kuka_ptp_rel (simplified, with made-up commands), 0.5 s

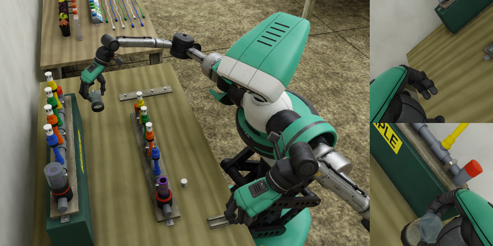R joints 112 83 -76 90 93 -70 -3, 574 -466 136, 1 0 -100, 98 18 1, 40, tips 15 18 124, 25 73 125, 6 74 125, -10 42 56, -22 41 51. L joints -14 88 77 122 102 -94 19, 419 334 244, 0 0 -100, -97 25 0, 35, tips 15 -22 124, 24 -72 125, 6 -72 125, -10 -40 66, -22 -39 59. Torso joints 117. Base. Camera 783 713 1001, -34 -66 -67, -88 47 -1

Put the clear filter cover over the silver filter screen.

R: PTP_REL {A1 4.69, A2 -5.26, A3 0.59, A4 10.71, A5 0.81, A6 -4.44, A7 8.45}
R: GRIP(25.6)
L: PTP_REL {A1 -0.26, A2 -0.10, A3 -0.27, A4 0.13, A5 -0.21, A6 0.28, A7 -0.04}
L: GRIP(35.7)
SET_torso({t1 1.5})
